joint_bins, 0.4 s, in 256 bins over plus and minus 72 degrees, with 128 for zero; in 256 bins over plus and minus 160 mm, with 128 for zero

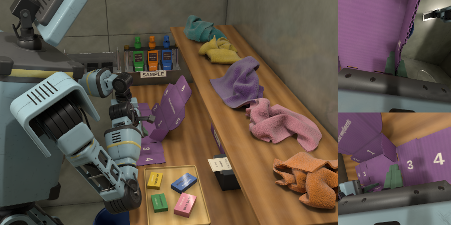R joints 39 16 -47 124 6 -91 88, 444 -50 76, 60 21 -77, -39 -76 -51, 0. L joints 64 26 -59 97 52 -101 -60, 463 133 16, 0 0 -100, -90 44 0, 3. Torso joints 469. Base. Camera -268 -1134 937, 52 68 -51, 80 -61 1

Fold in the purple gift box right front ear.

121 126 117 145 122 111 133 1 128 128 128 128 128 128 128 0 128 128 128 128
